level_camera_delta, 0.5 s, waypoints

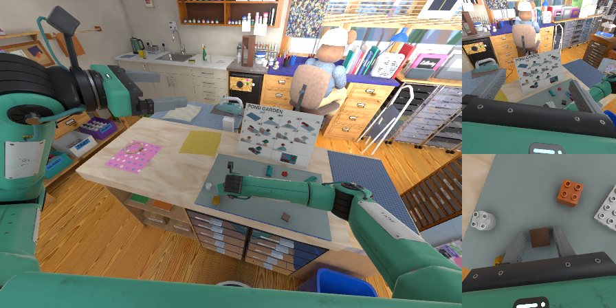R -14 672 433, -12 87 48, 97 -1 25, 47. L -145 145 356, 69 26 68, 66 17 -73, 110. Base. Camera 696, 0 70 71, 100 0 0

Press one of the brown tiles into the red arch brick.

R500500500500500500453 L500500500500500500500 B500500500
